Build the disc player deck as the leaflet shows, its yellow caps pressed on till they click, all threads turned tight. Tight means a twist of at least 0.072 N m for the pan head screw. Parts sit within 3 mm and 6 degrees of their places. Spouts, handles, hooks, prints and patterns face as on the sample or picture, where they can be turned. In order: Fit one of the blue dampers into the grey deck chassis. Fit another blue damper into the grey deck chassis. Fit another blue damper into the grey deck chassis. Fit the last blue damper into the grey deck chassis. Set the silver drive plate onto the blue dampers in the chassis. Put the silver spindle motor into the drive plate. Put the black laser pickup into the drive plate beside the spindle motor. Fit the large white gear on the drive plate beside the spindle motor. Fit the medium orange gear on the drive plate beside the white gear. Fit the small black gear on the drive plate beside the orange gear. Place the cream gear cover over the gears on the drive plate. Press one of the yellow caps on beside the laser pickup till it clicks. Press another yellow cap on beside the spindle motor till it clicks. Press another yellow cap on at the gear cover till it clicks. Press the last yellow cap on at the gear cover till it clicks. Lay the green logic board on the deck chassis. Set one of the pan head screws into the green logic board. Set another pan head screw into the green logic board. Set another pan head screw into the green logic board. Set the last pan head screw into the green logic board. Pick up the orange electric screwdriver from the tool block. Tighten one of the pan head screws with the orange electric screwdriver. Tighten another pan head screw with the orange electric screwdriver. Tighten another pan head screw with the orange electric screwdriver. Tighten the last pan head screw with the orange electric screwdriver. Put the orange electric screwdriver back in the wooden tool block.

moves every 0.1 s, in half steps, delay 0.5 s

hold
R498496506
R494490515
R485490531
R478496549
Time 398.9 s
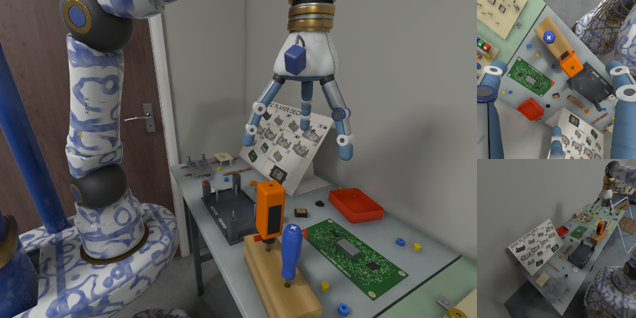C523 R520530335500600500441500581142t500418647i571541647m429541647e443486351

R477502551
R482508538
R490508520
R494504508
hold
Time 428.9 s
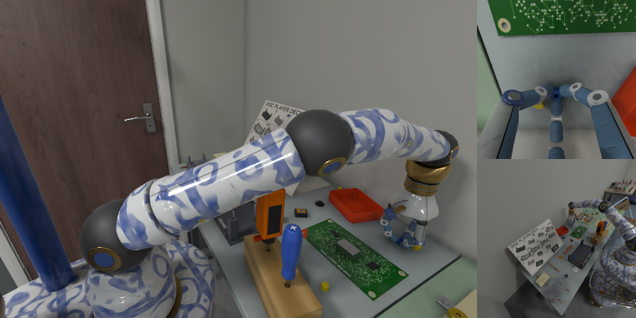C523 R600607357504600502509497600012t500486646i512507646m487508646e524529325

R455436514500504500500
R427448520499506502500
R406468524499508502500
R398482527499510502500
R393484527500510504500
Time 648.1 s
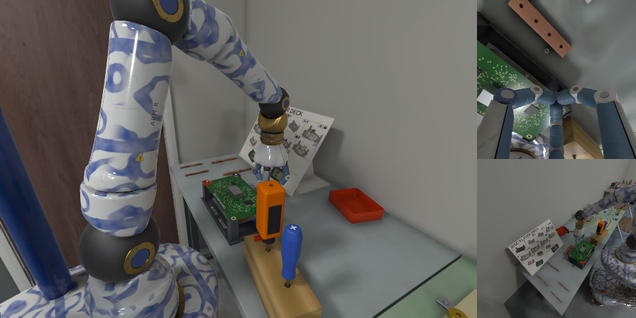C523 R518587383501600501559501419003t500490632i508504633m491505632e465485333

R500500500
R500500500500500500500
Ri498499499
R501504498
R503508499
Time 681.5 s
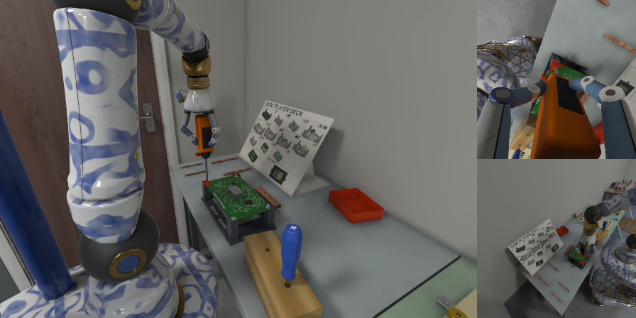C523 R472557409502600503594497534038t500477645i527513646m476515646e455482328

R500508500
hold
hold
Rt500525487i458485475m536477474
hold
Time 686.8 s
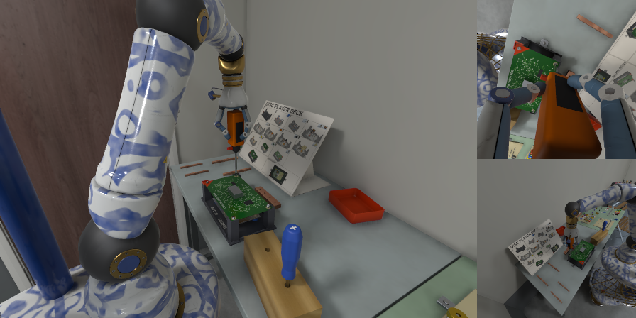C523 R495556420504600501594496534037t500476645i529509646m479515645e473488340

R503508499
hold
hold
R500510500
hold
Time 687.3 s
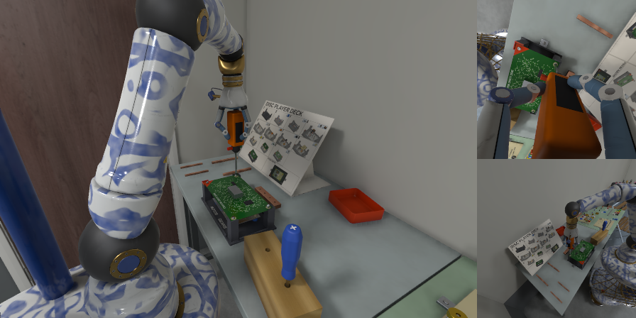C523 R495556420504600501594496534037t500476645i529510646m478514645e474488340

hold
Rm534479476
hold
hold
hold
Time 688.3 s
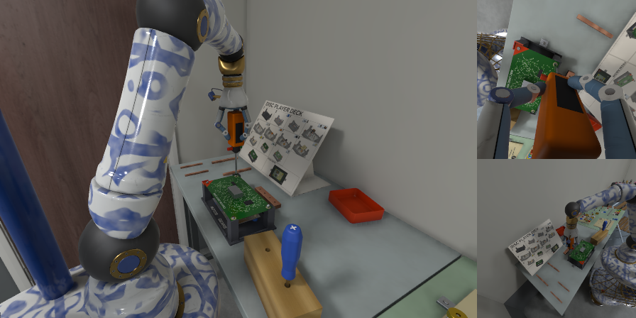C523 R495557420504600501594496534037t500476645i529510646m478514645e474488340

R502508501498500499500
hold
hold
R500508500
Ri454490475m528474477
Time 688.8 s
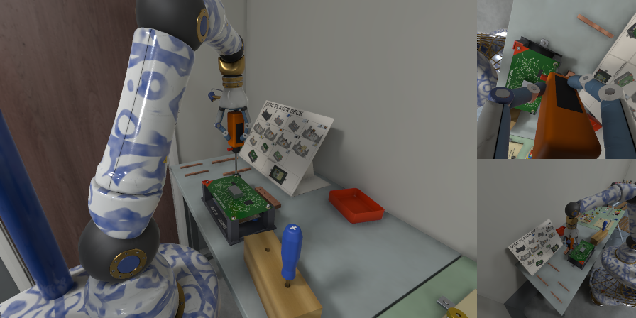C523 R495557420504600501594496535037t500477645i529509646m478515645e474488340

Rt500524487i452493475m525470477
hold
R499498502500504500500i451495474m524467476
R499482502
R505462489i450496474m523466476
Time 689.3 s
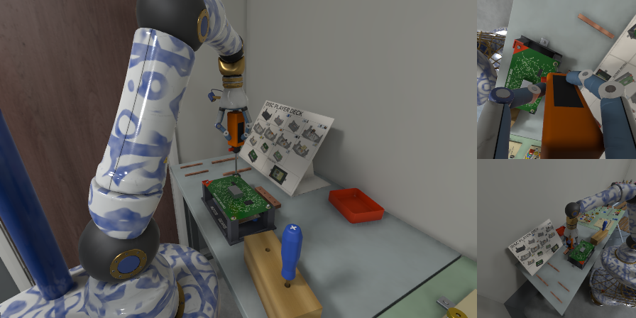C523 R496557419505600501593495536038t500479644i534504645m486521644e474488340

R514438467t500525486i454489475m526474478
R527428435
R537452409503506499500i457484474m532479475
R547492407500506500500i459482475m534480475
R547498403
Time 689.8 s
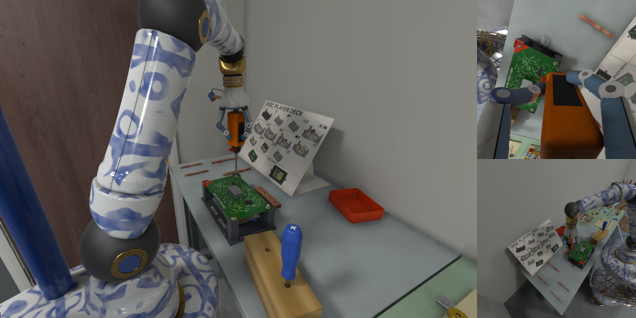C523 R496556419504600500593497537038t500477645i534504646m485519645e473488340

R546496400
R545498402498504499500
R542504409i459482474m534480475
R538512418
R528520438
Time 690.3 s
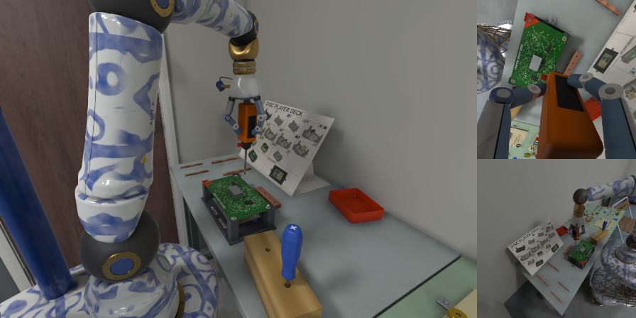C523 R506547398505600502594495534037t500477645i531508646m480515645e461483327

R517526464
R509520484m532480476
R502510494
hold
R500498500500502500500
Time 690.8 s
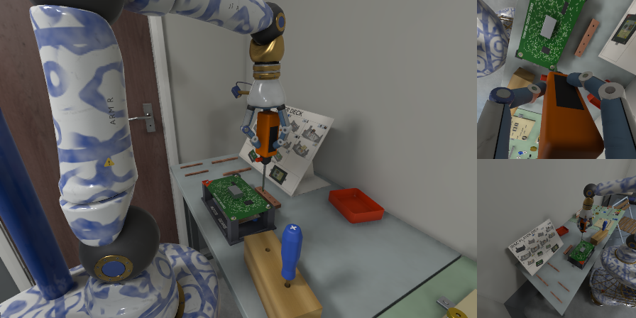C523 R516550376504600501595495532037t500477644i532506646m482517645e452482322

R499496502m530479477
R499496502500500500500
R498500499
R500504496503500497500
R500506494
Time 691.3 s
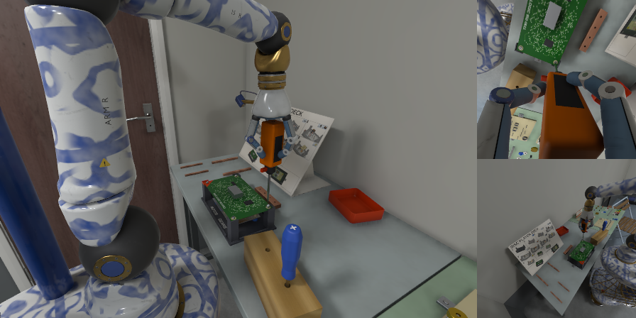C523 R517553374505600501595495532037t500478644i533505646m483517644e452482321

R500506496
R501506498
R500508500
R498508499
R500510500
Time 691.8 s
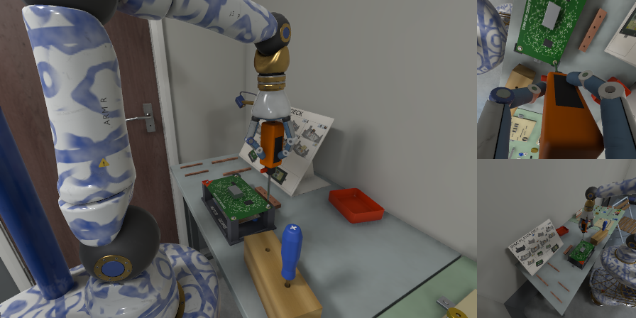C523 R517554374506600502595494531037t500478644i533505646m483517644e450482321

R500508500
hold
hold
R500508500t499524487i456486474m529478478
hold
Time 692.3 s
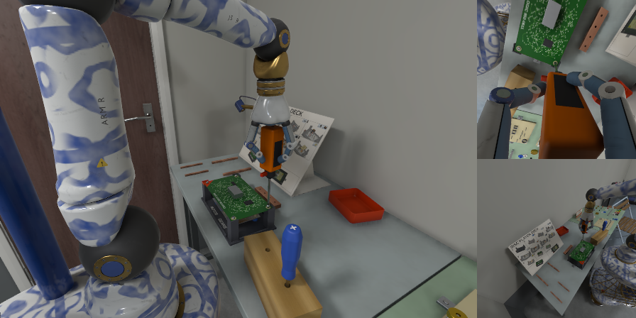C523 R517556374506600502595494531037t500478644i533505646m483517644e450482321

hold
hold
R500508500500500500500
hold
hold
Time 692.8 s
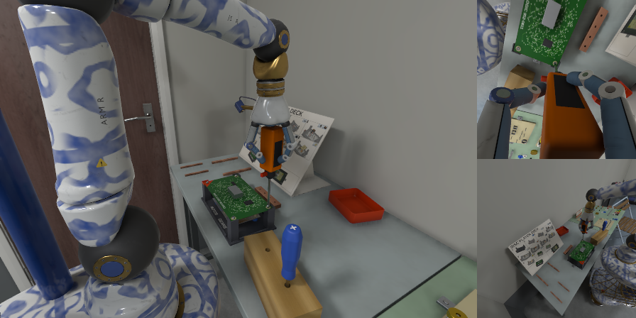C523 R516556374506600502595493531037t500478644i533505646m483518644e450482321

hold
hold
R500508500
Rt499524487m529477478
hold
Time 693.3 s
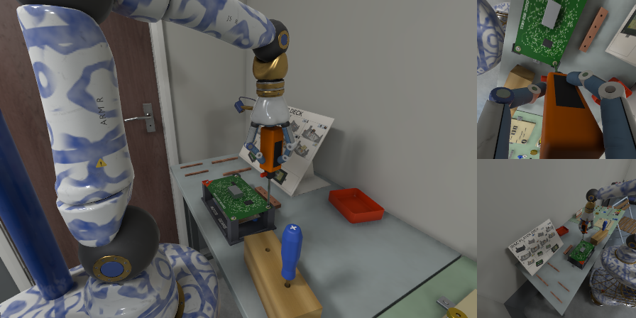C523 R516556374506600502595493531037t500478644i533505646m483518644e450482321

hold
hold
R500508500
hold
hold
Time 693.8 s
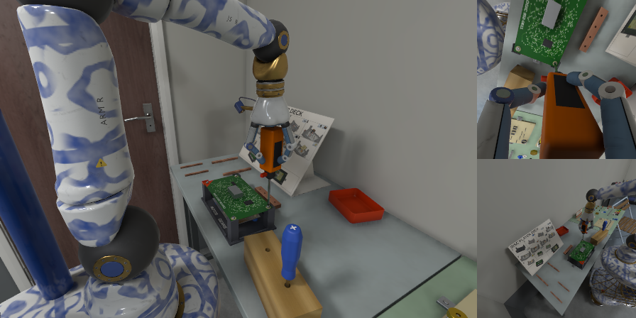C523 R516556374506600502595493531037t500478644i533505646m483517644e450482321

hold
R502508501
hold
hold
R500508500
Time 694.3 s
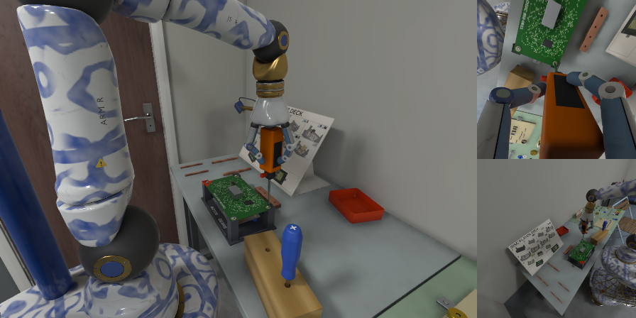C523 R516556374506600502595493531037t500478644i533505646m483517644e450482321

hold
Rt499524487i455487474m528477479
R500508500
hold
hold
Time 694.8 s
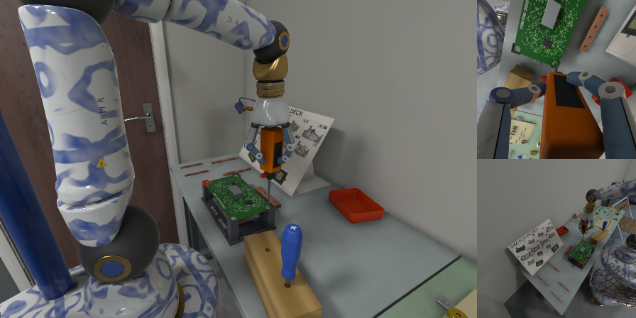C523 R516557374506600502595493531037t500478644i533505646m483517644e450482321

R503508499
hold
hold
R500508500
hold
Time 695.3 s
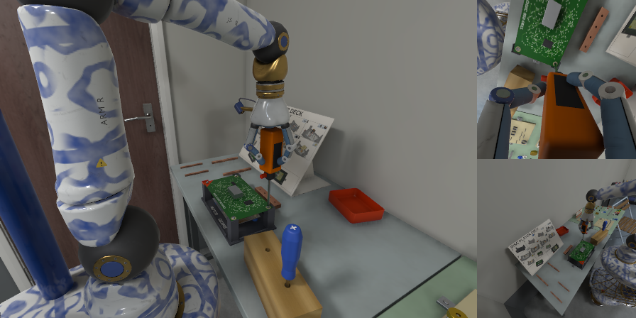C523 R516557374506600502595493531037t500478644i533506646m483517644e450482321

hold
hold
Rt499523488i453490474m525473479
hold
R501504503
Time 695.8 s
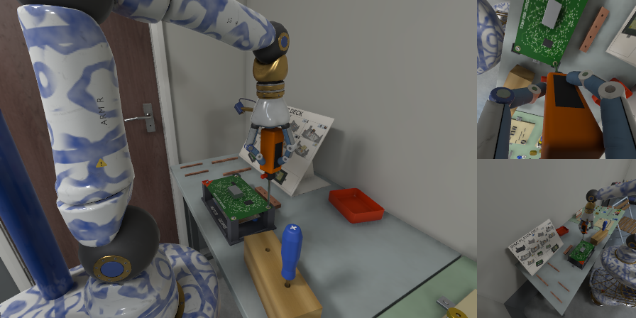C523 R516557373506600502594493532037t500478644i534504646m484519644e450482321

R499490502i452492474m524471479
R499474497501506503500
R494454474502514501500i452493473m524470478
R488440445503524499500t500525486i453491475m525474478
R481446414503536499500
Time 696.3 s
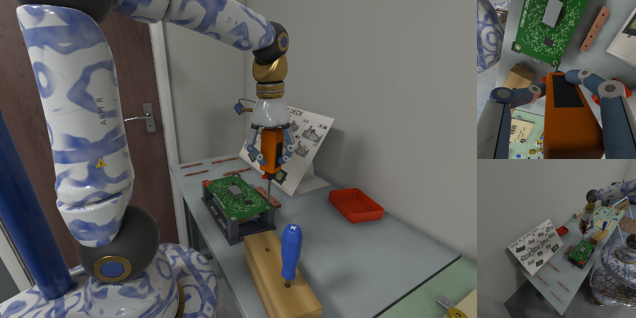C523 R517557373507600502594493533037t500479644i535502645m486520644e450482321

R484486402500540500500i459484475m533480475e431508495
R485498396499542502500i460482475m535481475e433512500
R482500397500540500500
R484504407500536500500
R486512423498530499500
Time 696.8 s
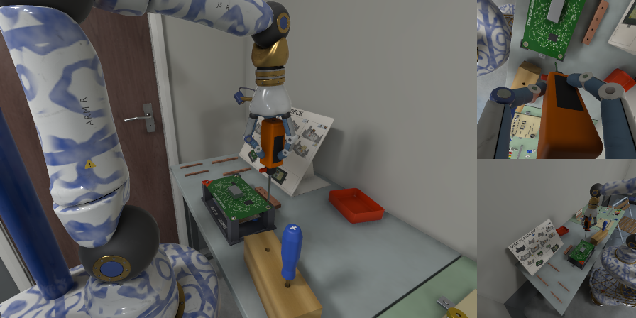C523 R515548363507600502598493519037t500478645i531508646m480515645e441482319

R492518447497522501500
R495520470498512499500i457485475m531479476
R498514488
hold
hold
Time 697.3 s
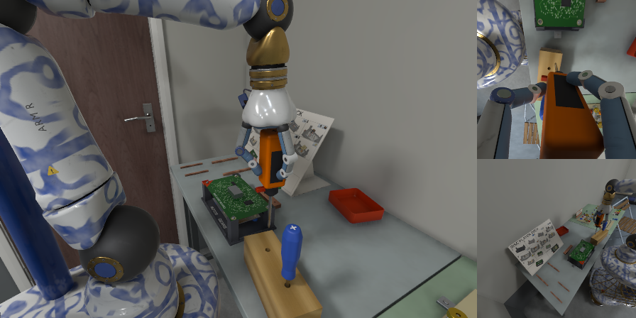C523 R511550339508600500599492487037t500478645i533505646m483518645e427485319

hold
R503504499499492502500t499524486i457484475m530480477
R503512497498482504500
R503520499499482502500
R500520500500490500500
R498520499
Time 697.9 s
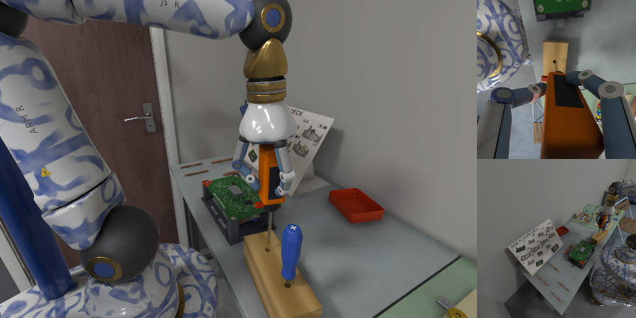C523 R510553335508600499598492482037t500478644i533504646m484518644e425485319

R500524500
R500536500
R500546500
R500550500
R500544500
